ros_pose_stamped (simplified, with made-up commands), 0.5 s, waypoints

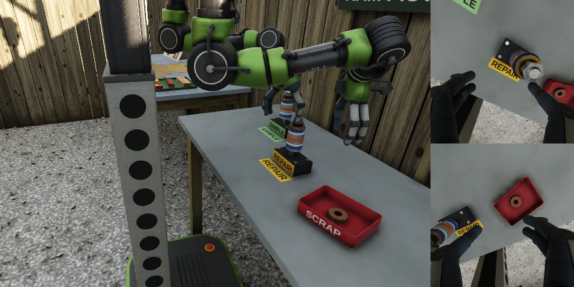R 394 -274 228, 0 -2 -100, -25 -97 2, 69, tips 0 -44 146, 12 43 146, -12 42 147. L 349 -36 189, 0 0 -100, 49 -87 0, 90, tips 0 53 146, 12 -53 147, -12 -53 147. Base. Camera -107 -807 520, 25 86 -45, 96 -27 2
right_pose: {position: {x: 0.3941, y: -0.2743, z: 0.2278}, orientation: {x: 0.992, y: -0.128, z: 0.001, w: 0.009}}
right_gripper: {position: 0.0694}
right_thumb: {thumb_x: 0.0000, thumb_y: -0.0438, thumb_z: 0.1456}
right_index: {index_x: 0.0115, index_y: 0.0430, index_z: 0.1464}
right_middle: {middle_x: -0.0115, middle_y: 0.0423, middle_z: 0.1470}
left_pose: {position: {x: 0.3488, y: -0.0357, z: 0.1889}, orientation: {x: -0.967, y: -0.256, z: -0.001, w: 0.001}}
left_gripper: {position: 0.0896}
left_thumb: {thumb_x: 0.0000, thumb_y: 0.0534, thumb_z: 0.1456}
left_index: {index_x: 0.0115, index_y: -0.0532, index_z: 0.1465}
left_middle: {middle_x: -0.0115, middle_y: -0.0533, middle_z: 0.1466}
base: {forward: 0.0000, left: 0.0000, turn_left: 0.000}

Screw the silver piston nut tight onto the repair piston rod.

right_pose: {position: {x: 0.3958, y: -0.2745, z: 0.2271}, orientation: {x: 0.992, y: -0.128, z: 0.000, w: 0.010}}
right_thumb: {thumb_x: 0.0000, thumb_y: -0.0441, thumb_z: 0.1456}
right_index: {index_x: 0.0115, index_y: 0.0429, index_z: 0.1471}
right_middle: {middle_x: -0.0115, middle_y: 0.0427, middle_z: 0.1470}
left_pose: {position: {x: 0.3974, y: -0.0638, z: 0.1872}, orientation: {x: -0.940, y: -0.342, z: 0.000, w: 0.002}}
left_gripper: {position: 0.0901}
left_thumb: {thumb_x: 0.0000, thumb_y: 0.0535, thumb_z: 0.1458}
left_index: {index_x: 0.0115, index_y: -0.0533, index_z: 0.1465}
left_middle: {middle_x: -0.0115, middle_y: -0.0537, middle_z: 0.1466}
base: {forward: -0.0001, left: 0.0002, turn_left: 0.000}
